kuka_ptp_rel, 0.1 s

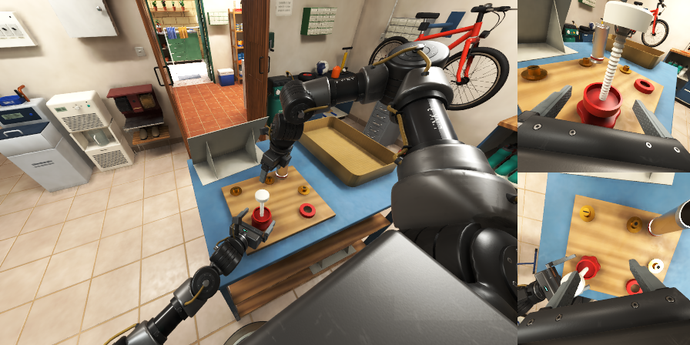R joints 116 48 -122 116 -63 1 -44, 517 -322 1053, 21 8 -97, 35 -94 0, 88. L joints 27 0 -74 86 4 -23 -153, 456 -237 899, 49 -84 -26, -86 -50 0, 110. Torso joints 806. Base. Camera 121 -43 1507, 63 -36 -69, -50 -87 0

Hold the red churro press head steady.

R: PTP_REL {A1 0.00, A2 -0.83, A3 -1.93, A4 -5.68, A5 0.20, A6 3.29, A7 -4.92}
L: PTP_REL {A1 0.45, A2 -1.30, A3 0.03, A4 -2.27, A5 -0.06, A6 0.87, A7 0.13}
